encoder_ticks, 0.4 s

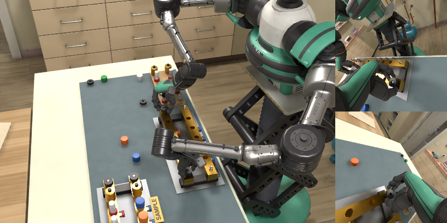R joints 93 28 -107 118 57 -106 144, 407 -96 77, 0 -1 -100, 59 -81 1, 24, tips 14 26 125, 24 65 126, 6 66 125, -10 43 56, -22 42 51. L joints 73 47 -75 83 110 -98 -108, 439 201 77, 0 -1 -100, 81 59 0, 24, tips 15 -26 124, 24 -65 126, 6 -64 126, -10 -43 56, -22 -42 51. Torso joints 264. Base. Camera 746 888 945, -26 -72 -65, -94 34 0
3103,2372,834,3388,2701,839,3692,24,14,26,125,24,65,126,6,66,125,-10,43,56,-22,42,51,2880,2579,1190,2990,3303,937,818,24,15,-26,124,24,-65,126,6,-64,126,-10,-43,56,-22,-42,51,264,0,0,2048

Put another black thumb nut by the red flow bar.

3219,2579,691,3558,2476,1242,3172,35,15,22,125,24,72,126,6,72,125,-10,42,60,-22,41,55,2784,2800,1241,3228,3272,1350,1367,37,15,-21,124,23,-72,126,6,-73,125,-10,-42,61,-22,-41,54,264,0,0,2048
